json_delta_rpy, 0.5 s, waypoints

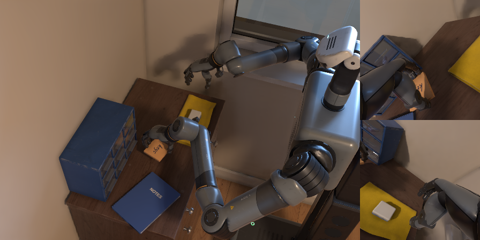R 522 -265 965, 0 -1 -100, 100 -6 0, 60, tips 17 8 124, 27 85 125, 6 85 125, -16 85 121. L 583 16 870, 4 3 -100, -97 25 -4, 71, tips 16 -3 124, 28 -90 125, 6 -91 125, -16 -86 121. Camera 226 942 2187, 19 -62 -76, -95 -32 3

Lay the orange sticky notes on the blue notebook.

{"right": {"position": {"x": 0.1, "y": 0.4, "z": 0.0}, "rotation": {"roll": -0.1, "pitch": 0.0, "yaw": 0.0}, "thumb": {"thumb_x": 0.1, "thumb_y": -0.3, "thumb_z": 0.0}, "index": {"index_x": 0.2, "index_y": -0.2, "index_z": -0.1}, "middle": {"middle_x": 0.0, "middle_y": 0.2, "middle_z": 0.0}, "ring": {"ring_x": -0.3, "ring_y": 0.2, "ring_z": 0.0}}, "left": {"position": {"x": -26.4, "y": 162.3, "z": 4.9}, "rotation": {"roll": 0.3, "pitch": 0.4, "yaw": -6.9}, "grip": 0.59, "thumb": {"thumb_x": 1.2, "thumb_y": -16.9, "thumb_z": -0.1}, "index": {"index_x": -0.1, "index_y": 8.0, "index_z": 0.5}, "middle": {"middle_x": 0.0, "middle_y": 5.4, "middle_z": -0.3}, "ring": {"ring_x": -0.1, "ring_y": 1.2, "ring_z": 0.0}}}
